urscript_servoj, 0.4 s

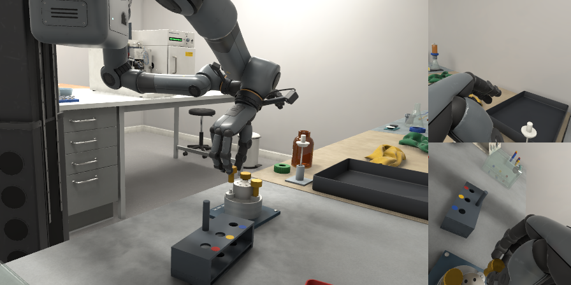R joints 59 52 -85 109 85 -102 -150, 415 -206 121, 0 0 -100, -75 -66 0, 17, tips 17 30 123, 25 63 124, 6 63 125, -14 43 56. L joints -12 34 -24 117 -2 -21 75, 541 152 216, 43 -64 -64, -90 -29 -32, 96, tips 17 13 122, 29 -106 123, 6 -107 125, -18 -107 121. Torso joints 773. Base. Camera 341 -972 337, 4 98 -21, 100 -3 4
servoj([1.0281, 0.9075, -1.4806, 1.8941, 1.4904, -1.7750, -2.6210]) # right
rq_move(209) # right
set_thumb([0.017, 0.030, 0.123]) # right
set_index([0.025, 0.063, 0.124]) # right
set_middle([0.006, 0.063, 0.125]) # right
set_ring([-0.014, 0.043, 0.056]) # right
servoj([-0.2011, 0.5883, -0.4272, 2.0432, -0.0267, -0.3706, 1.3158]) # left
rq_move(0) # left
set_thumb([0.017, 0.013, 0.122]) # left
set_index([0.029, -0.106, 0.123]) # left
set_middle([0.006, -0.107, 0.125]) # left
set_ring([-0.018, -0.107, 0.121]) # left
set_torso([0.773])
set_base([0.000, 0.000, 0.0000])

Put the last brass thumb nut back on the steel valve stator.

servoj([1.0385, 0.9049, -1.5042, 1.9060, 1.4634, -1.7716, -2.6635]) # right
rq_move(245) # right
set_thumb([0.017, 0.032, 0.122]) # right
set_index([0.025, 0.062, 0.124]) # right
set_middle([0.006, 0.061, 0.124]) # right
set_ring([-0.014, 0.042, 0.058]) # right
set_base([0.000, 0.000, -0.0002])
